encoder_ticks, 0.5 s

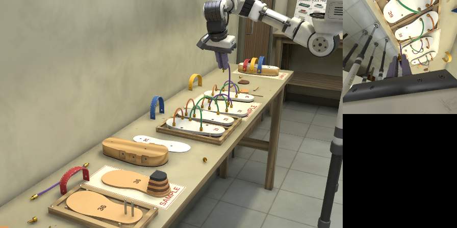R joints 6 110 -85 102 -62 110 19, 554 284 273, -7 -35 -94, 98 -20 0, 11. Torso joints 677. Base. Camera 74 1677 659, 42 -83 -37, -89 -45 0
2117,3303,1082,3205,1338,3302,2269,11,677,0,0,2048

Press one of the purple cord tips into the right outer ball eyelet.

2115,3286,1062,3220,1319,3282,2277,0,677,0,0,2048
